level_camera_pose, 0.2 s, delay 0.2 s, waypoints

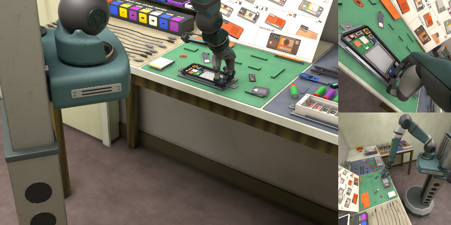R 167 749 1428, 0 98 -22, 60 17 78, 4, tips 18 33 107, 18 61 108, 7 43 72. Base. Camera 767, 0 51 86, 100 0 0
R542687607500598478560517578004t500500500i500500500m500500500 B500500500

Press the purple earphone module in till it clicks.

R544682610500599486567510573014t499493501i499506500m500500501
